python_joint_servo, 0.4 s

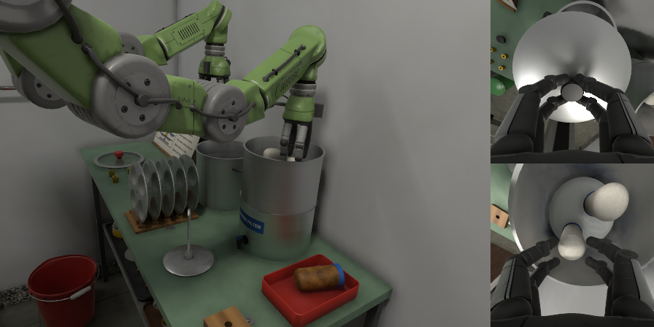R joints -16 43 21 53 110 159 90, 632 -41 1053, 0 0 -100, 80 60 0, 42, tips 19 -29 147, 18 29 146, -18 29 146, -18 -29 147. L joints 10 18 80 18 113 156 -137, 578 290 1112, 0 0 -100, 50 -87 0, 6, tips 19 10 145, 18 -12 145, -18 -13 145, -18 13 145. Torso joints 780. Base. Camera 96 -605 1319, 53 77 -36, 83 -55 6
right.servo_j([-0.278, 0.748, 0.361, 0.931, 1.925, 2.774, 1.562])
right.gripper.move(0.042)
right.move_thumb(0.019, -0.029, 0.147)
right.move_index(0.018, 0.029, 0.146)
right.move_middle(-0.018, 0.029, 0.146)
right.move_ring(-0.018, -0.029, 0.147)
left.servo_j([0.183, 0.308, 1.403, 0.310, 1.972, 2.724, -2.399])
left.gripper.move(0.006)
left.move_thumb(0.019, 0.010, 0.145)
left.move_index(0.018, -0.012, 0.145)
left.move_middle(-0.018, -0.013, 0.145)
left.move_ring(-0.018, 0.013, 0.145)
torso.move(0.780)
base.move(0.000, 0.000, 0.000)

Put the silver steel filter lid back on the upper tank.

right.servo_j([-0.277, 0.686, 0.534, 0.780, 2.028, 2.657, 0.743])
right.gripper.move(0.043)
right.move_thumb(0.019, -0.030, 0.147)
right.move_middle(-0.018, 0.028, 0.146)
right.move_ring(-0.018, -0.029, 0.146)
left.servo_j([0.183, 0.309, 1.405, 0.309, 1.971, 2.725, -2.399])
left.gripper.move(0.000)
left.move_thumb(0.015, -0.014, 0.131)
left.move_index(0.029, 0.023, 0.123)
left.move_middle(-0.008, 0.025, 0.119)
left.move_ring(-0.008, -0.024, 0.121)
